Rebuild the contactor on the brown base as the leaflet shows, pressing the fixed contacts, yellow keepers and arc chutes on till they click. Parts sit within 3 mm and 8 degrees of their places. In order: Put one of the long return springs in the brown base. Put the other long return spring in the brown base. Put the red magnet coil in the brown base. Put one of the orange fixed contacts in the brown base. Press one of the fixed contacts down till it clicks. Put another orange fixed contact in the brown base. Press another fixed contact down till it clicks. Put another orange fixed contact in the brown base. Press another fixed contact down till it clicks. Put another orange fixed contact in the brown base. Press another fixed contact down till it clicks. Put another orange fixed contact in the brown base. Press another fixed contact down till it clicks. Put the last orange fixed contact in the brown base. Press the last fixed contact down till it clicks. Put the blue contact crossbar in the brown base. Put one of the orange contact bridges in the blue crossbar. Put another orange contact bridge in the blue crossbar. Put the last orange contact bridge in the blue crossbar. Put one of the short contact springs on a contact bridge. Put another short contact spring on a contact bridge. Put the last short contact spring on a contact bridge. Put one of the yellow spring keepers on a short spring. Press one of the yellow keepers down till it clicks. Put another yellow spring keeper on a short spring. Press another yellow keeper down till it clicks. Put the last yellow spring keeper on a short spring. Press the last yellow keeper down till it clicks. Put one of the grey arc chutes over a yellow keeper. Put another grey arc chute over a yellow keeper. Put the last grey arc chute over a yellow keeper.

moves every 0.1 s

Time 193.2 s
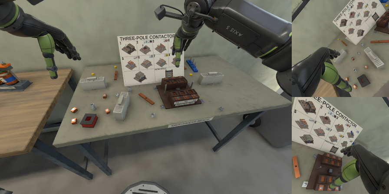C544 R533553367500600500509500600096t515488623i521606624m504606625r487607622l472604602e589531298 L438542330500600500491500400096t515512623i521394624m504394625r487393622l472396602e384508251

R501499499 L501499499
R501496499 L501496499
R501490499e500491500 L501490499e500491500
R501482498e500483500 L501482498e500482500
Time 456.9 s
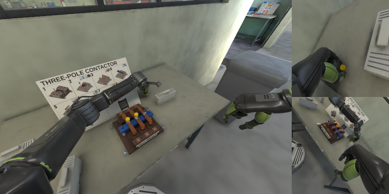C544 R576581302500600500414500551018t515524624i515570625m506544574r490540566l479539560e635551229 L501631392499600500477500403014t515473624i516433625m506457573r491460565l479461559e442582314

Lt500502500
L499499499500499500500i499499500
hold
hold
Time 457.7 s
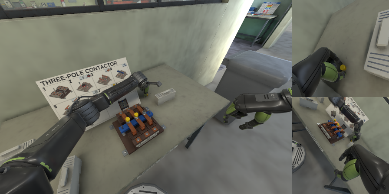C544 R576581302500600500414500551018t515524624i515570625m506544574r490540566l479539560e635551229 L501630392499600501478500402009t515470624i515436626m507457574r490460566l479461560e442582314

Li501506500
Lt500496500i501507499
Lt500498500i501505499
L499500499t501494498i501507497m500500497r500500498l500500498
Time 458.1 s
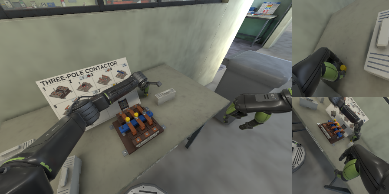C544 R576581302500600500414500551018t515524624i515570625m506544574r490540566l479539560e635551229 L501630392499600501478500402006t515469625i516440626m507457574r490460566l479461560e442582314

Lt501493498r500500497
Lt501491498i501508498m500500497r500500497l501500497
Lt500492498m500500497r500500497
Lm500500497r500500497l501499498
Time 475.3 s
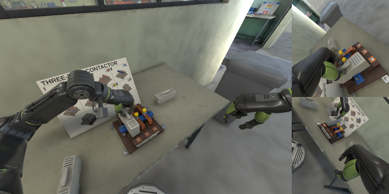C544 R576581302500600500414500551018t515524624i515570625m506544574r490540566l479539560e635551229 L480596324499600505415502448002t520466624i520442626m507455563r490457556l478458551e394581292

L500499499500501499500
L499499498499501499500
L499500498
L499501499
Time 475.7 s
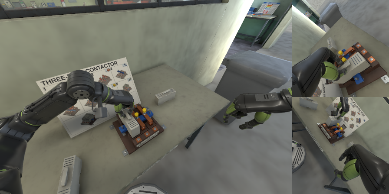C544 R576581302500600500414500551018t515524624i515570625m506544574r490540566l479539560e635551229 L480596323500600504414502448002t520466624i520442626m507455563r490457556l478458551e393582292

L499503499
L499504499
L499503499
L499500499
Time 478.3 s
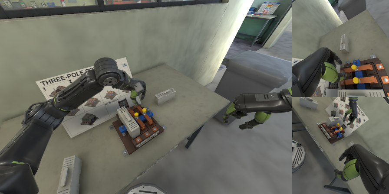C544 R576581302500600500414500551018t515524624i515570625m506544574r490540566l479539560e635551229 L495591341505600499445502417014t515474624i515432626m507457573r490460563l478460558e411581306

L533496535498472495500r500500502l501501502
L532500535499472495500r500500502
L531503535499471496500r500500502
L531507535500471496500
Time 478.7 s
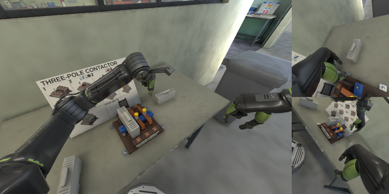C544 R576581302500600500414500551018t515524624i515570625m506544574r490540566l479539560e635551229 L510591357512599500485501401014t515474624i515433626m507457574r490460565l479461559e432579314

L532510534501472495500e542488509
L531513534501472495500e542486506
L530513534501472495500e548491501
L529514531501474495500e551493497
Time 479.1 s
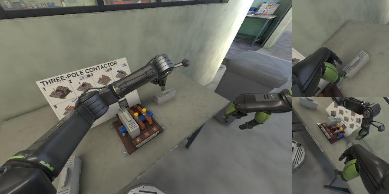C544 R576581302500600500414500551018t515524624i515570625m506544574r490540566l479539560e635551229 L525597372518598506526501404014t515473624i515433626m507457574r490460566l479461559e452574316

L526514527501476495500e547484497
L519512520502482496500e534482497
L510508512502489498500e521488496
L503504505e511493498
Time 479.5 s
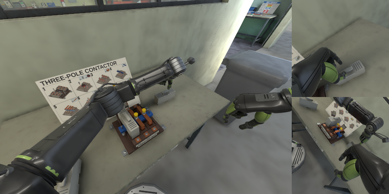C544 R576581302500600500414500551018t515524624i515570625m506544574r490540566l479539560e634551229 L532602380520597511548500412014t515473624i515433626m507457574r490460566l479461559e467568315

hold
hold
L499499499
L499501499i500502500
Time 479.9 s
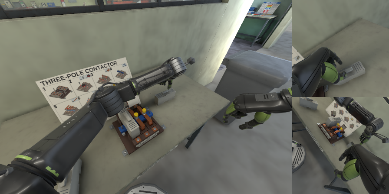C544 R576581302500600500414500551018t515524624i515570625m506544574r490540566l479539560e634551229 L532602381520597512548501412014t515473624i515433626m507457574r490460566l479461559e468568315

L499508499t500499500i500501500e500500500
L499516499e498500500
L499519499e498502499
L499518499e499501499
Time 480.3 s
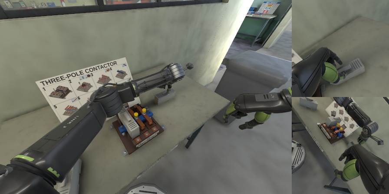C544 R576581302500600500414500551018t515524624i515570625m506544574r490540566l479539560e634551229 L532610380520597512548501412013t515473624i515433626m507457574r490460566l479461559e467568315

L498513499e499499500
L498508499e500498500
L499504499
hold
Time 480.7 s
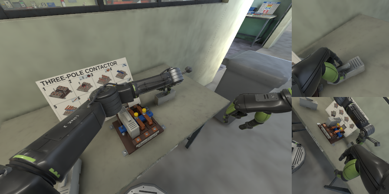C544 R576581302500600500414500551018t515524624i515570625m506544574r490540566l479539560e634551229 L532614381520597512548501412013t515473624i515433626m507457574r490460566l479461559e466568315

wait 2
Lt500496500i500506500
hold
Lt500496500i500507499
Lt500496500i501507500
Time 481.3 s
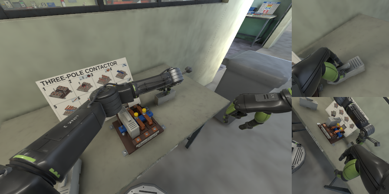C544 R576581302500600500414500551018t515524624i515570625m506544574r490540566l479539560e634551229 L532614381520597511548501412006t515469624i515439626m507457574r490460566l479461559e466568315

hold
Lt500501500i500502500
Lt500494498i501507497r500500499
Lt501487496i502513495m500500497r500500497l500500498
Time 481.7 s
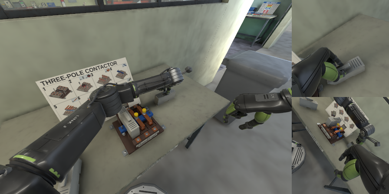C544 R576581302500600500414500551018t515524624i515570625m506544574r490540566l479539560e634551229 L532613381520597511548501412004t515468624i516442626m507456574r490460566l479461559e466568315

Lt501482494i503516493l501500497
Lm500500497r500500497
Li503516494m500500497r500500497l501499497
Lm500500497r500500497
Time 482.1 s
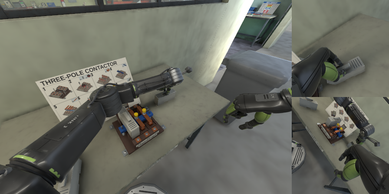C544 R576581302500600500414500551018t515524624i515570625m506544574r490540566l479539560e634551229 L532614380520597511548501412002t515467624i516443625m507456570r490460562l479461556e466568315

Lt502483495m500500497r500500497l500500498
Lm500500497r500499497l500500498
hold
L497492497500503499500i502517493m500500497r500499498l500499498
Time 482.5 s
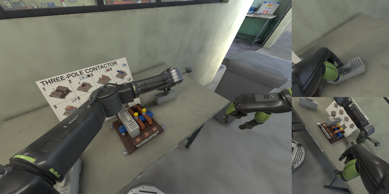C544 R576581302500600500414500551018t515524624i515570625m506544574r490540566l479539560e634551229 L532614380520597511548501412002t515466624i517443626m507456566r490459558l479460553e466568315

L493481493500507499500e481490506
L488472487500514500500e467486508
L483466479500523500500m500499498r499499499l500499499e455487508
L479463474500529500500
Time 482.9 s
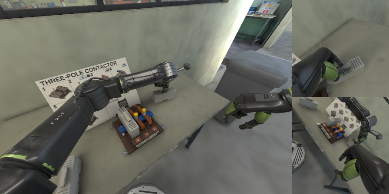C544 R576581302500600500414500551018t515524624i515570625m506544574r490540566l479539560e634551229 L528603375522597507527501404002t515466624i516443626m507456564r490459557l478459552e452563318

L478463473500530500500
L479465472500530500500r500498499
L479467472500530500500
L478470471499531500500
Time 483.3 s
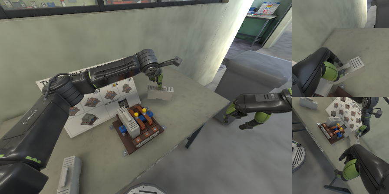C544 R576581302500600500414500551018t515524624i515570625m506544574r490540566l479539560e635551229 L519589363522597497483501402002t515466624i516443625m507455563r490457556l478458551e431559317

L476475469499531500500e463492491
L475481467499530499500
L473486464499530499500
L473490464499530500500
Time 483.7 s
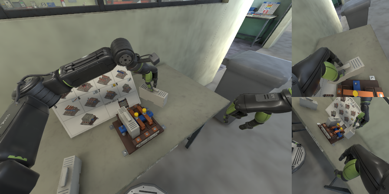C544 R576581302500600500414500551018t515524624i515570625m506544574r490540566l479539560e635551229 L508581348519597487441501419002t515466624i516443625m507455563r490457556l478458551e414558312

L475493466499528500500
L480498472499522500500
L487505482499514500500
L493507491499507499500
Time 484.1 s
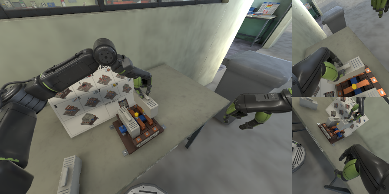C544 R576581302500600500414500551018t515524624i515570625m506544574r490540566l479539560e635551229 L500581336513597481418500442002t515466624i516443625m507455563r490457556l478458551e406561308

hold
L499499499500501500500
hold
hold
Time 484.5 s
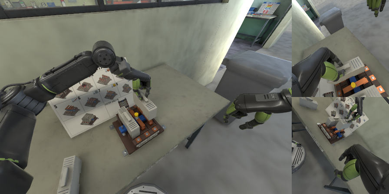C544 R576581302500600500414500551018t515524624i515570625m506544574r490540566l479539560e635551229 L499582335513597481417500445002t515466624i516443625m507455563r490457556l478458551e405562307

L500518499499499501500
L500535500499498501500
L499532500500498500500
L499519500
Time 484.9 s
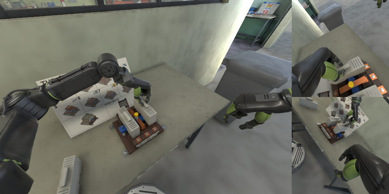C544 R576581302500600500414500551018t515524624i515570625m506544574r490540566l479539560e635551229 L499593336512597480418499443002t515466624i516443625m507455563r490457556l478458551e404567306

L499508499e499501499
L499501499
hold
hold
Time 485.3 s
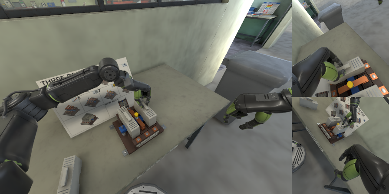C544 R576581302500600500414500551018t515524624i515570625m506544574r490540566l479539560e635551229 L499595336512597481418499443002t515466624i516443625m507455563r490457556l478458551e404568306

L499499499
L499500499
L499501498
L499502498
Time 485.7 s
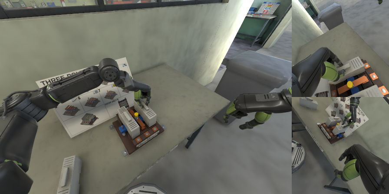C544 R576581302500600500414500551018t515524624i515570625m506544574r490540566l479539560e635551229 L499596336512597480418499443002t515466624i516443625m507455563r490457556l478458551e404568305

L499503499t503483494i503516494
L499504500
hold
L499500499
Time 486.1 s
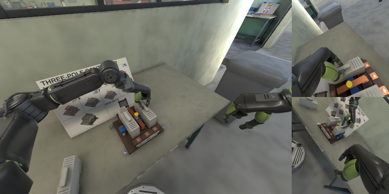C544 R576581302500600500414500551018t515524624i515570625m506544574r490540566l479539560e635551229 L499598336512597480418499443002t516466624i516443626m507455563r490457556l478458551e404569305

hold
hold
L499501499
L499504499
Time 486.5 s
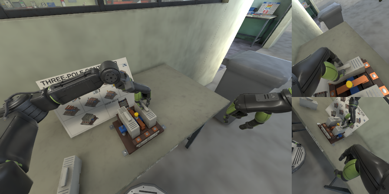C544 R576581302500600500414500551018t515524624i515570625m506544574r490540566l479539560e635551229 L499598336513597481418499443002t516466624i516443626m507455563r490457556l478458551e404569305

L498507499
L498509499
L499510499
L499512499
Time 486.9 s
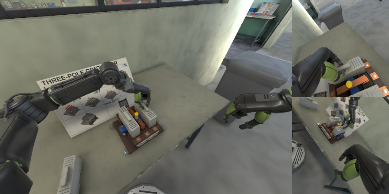C544 R576581302500600500414500551018t515524624i515570625m506544574r490540566l479539560e635551230 L500598336513597481418500443002t516466624i517443626m507455563r490457556l478458551e404570306

Lt500485495i502517493
hold
hold
L499504499t501487496i502512495
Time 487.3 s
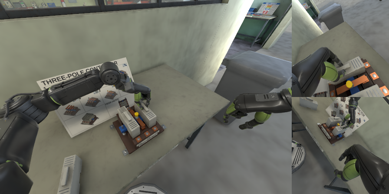C544 R576581302500600500414500551018t515524624i515570625m506544574r490540566l479539560e635551230 L499599336513597481418500443002t516467624i516444625m507455562r490457556l478458551e404570306

L499498499t500496499i501504499
L499496499t500501500i500499500
L499495498t500503500i499497500
L498491497t500504500i499495500
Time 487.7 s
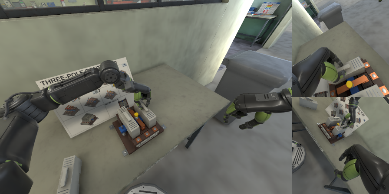C544 R576581302500600500414500551018t515524624i515570625m506544574r490540566l479539560e635551229 L499597335513597480418499443007t515470624i516441625m507455562r490457556l478458551e404569305

L494487494t500507500i499491500m500501505r500502504l500500503
L479486481499503499500t500503500m500501504l500501503
L464488466497505498500t500501500m499501507r500502507l501502506
L456490459497506498500i500499500r500500504l500501503
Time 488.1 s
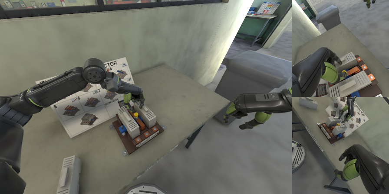C544 R576581302500600500414499551018t515524624i515570625m506544574r490540566l479539560e635551229 L488592325513597478416499446014t515474624i515432625m506457569r490459562l478460556e395567299

L455492458497506498500m500499504r500500504l500500503
L455495458496506498500m500499503l500500502
L456497458495506498500m500500502r500500502e461487447
L456500458495507498500m500500502e467482443
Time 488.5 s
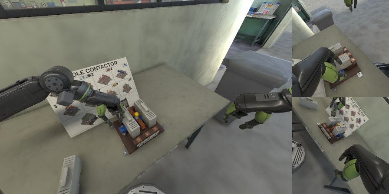C544 R576581302500600500414500551018t515524624i515570625m506544574r490540566l479539560e635551229 L469590307514595472411500454014t515474624i515432625m506456572r490459565l478460558e378563279

L456503458496507498500m500500502r500501501l501500501e471479437
L455507458496506498500r500501501
L455511458496506498500l500501501
L456513459496507499500
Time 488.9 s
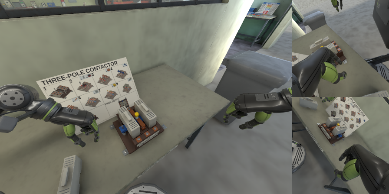C544 R576581302500600500414500551018t515524624i515570625m506544574r490540566l479539560e635551230 L450594289514593466407500462014t515474624i515432625m506456574r490460566l478461560e368552249

L458515460496507499500
L460515463496506499500
L465513467496505499500l501500500
L474512476497504499500
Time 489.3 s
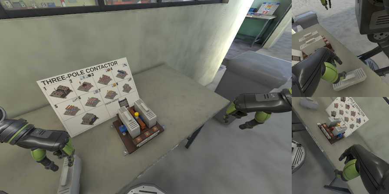C544 R576581302500600500414500551018t515524624i515570625m506544574r490540566l479539560e635551230 L434600273513591460405501470014t515474624i515432625m506456574r490460566l479461560e370539226

L484510486498503499500
L492506494
hold
hold
hold
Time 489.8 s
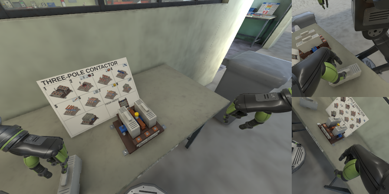C544 R576581302500600500414500551018t515524624i515570625m506544574r490540566l479539560e635551230 L431602271513590459404501472014t515474624i515432625m506456574r490460566l479461560e371537222

hold
hold
L501500501
L501500502
hold
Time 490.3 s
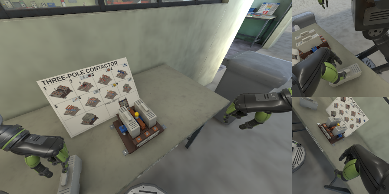C544 R576581302500600500414500551018t515524624i515570625m506544574r490540566l479539560e635551230 L431602271513590459404501472014t515474624i515432625m506456574r490460566l479461560e371537223

hold
hold
L500509500t500497499i500503499
L500518500t500493498i501508498m500500498r500500498l500499498
L500521501t500498500i500502500m500500501r500499500l500500499
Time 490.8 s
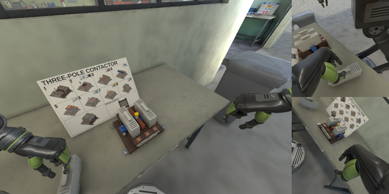C544 R576581302500600500414500551018t515524624i515570625m506544574r490540566l479539560e635551230 L431606271513590459404501472009t515471623i515436624m506456573r490460565l479461559e370538225

L500519501t501495499i501505499m500500499r500500499l500500499
L500514500t501490498i501510497m500500497r500500497l500500497
L500510500t499504501i499496501m500500501r500500501l500500501
Lt499508502m500500502
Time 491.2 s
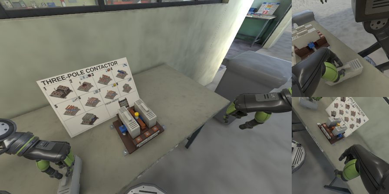C544 R576581302500600500414500551018t515524624i515570625m506544574r490540566l479539560e635551230 L431613271513590459404501472003t516466623i516440624m506456572r490460564l479461557e370539227

Lt499509502i499491502r500500502l500500502
L500500500t500503501i500497501r500500501
Li500499500
Lt500492500i500506500
